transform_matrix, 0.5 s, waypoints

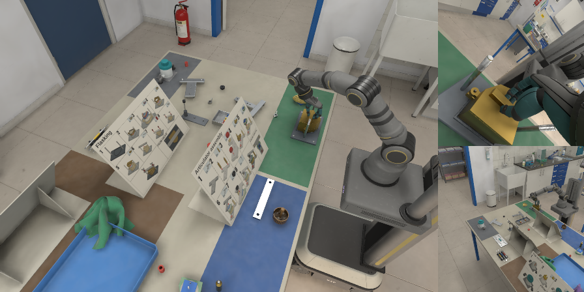R 380 -197 88, -1 3 -100, -100 7 1, 11, tips 13 27 104, 18 49 106, 5 51 105. Base. Camera 418 862 1032, 24 -59 -77, -93 -37 -1
matrix: -0.071 -0.997 -0.007 0.380 -0.997 0.070 0.032 -0.197 -0.031 0.009 -0.999 0.088; gripper: 0.011; thumb: 0.013 0.027 0.104; index: 0.018 0.049 0.106; middle: 0.005 0.051 0.105
base: 0.000 0.000 0.000

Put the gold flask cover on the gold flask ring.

matrix: -0.071 -0.997 -0.006 0.380 -0.997 0.070 0.033 -0.197 -0.032 0.008 -0.999 0.086; gripper: 0.022; thumb: 0.013 0.020 0.105; index: 0.019 0.058 0.106; middle: 0.005 0.058 0.105
